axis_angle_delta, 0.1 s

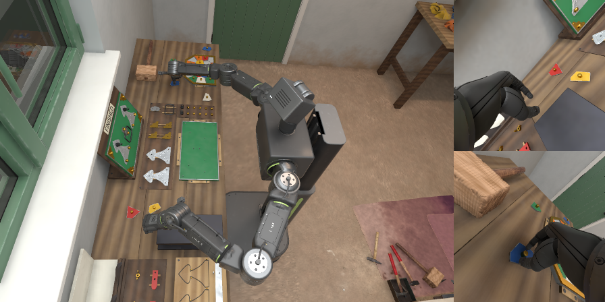R 524 -639 19, 0 0 -100, -5 -100 0, 9, tips 13 24 105, 12 55 106, 6 36 62, -8 34 55, -18 32 50. L 538 294 141, 0 0 -100, -98 18 0, 10, tips 13 -24 105, 13 -56 105, 5 -36 62, -8 -34 56, -18 -33 50. Base. Camera 406 711 1251, -11 -57 -81, -99 4 11

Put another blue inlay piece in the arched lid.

right position: 0.0 -0.1 0.0; gripper: 0.9; thumb: 0.0 0.2 0.0; index: 0.0 -0.3 0.0; middle: 0.0 0.0 0.0; ring: 0.0 0.0 -0.1; little: 0.0 0.0 -0.1
left position: 0.0 0.0 0.0; gripper: 1.0; thumb: 0.0 0.0 0.0; index: 0.0 0.0 0.0; middle: 0.0 0.0 0.0; ring: 0.0 0.0 0.0; little: 0.0 0.0 0.0
base: 0.0 0.0 0.0
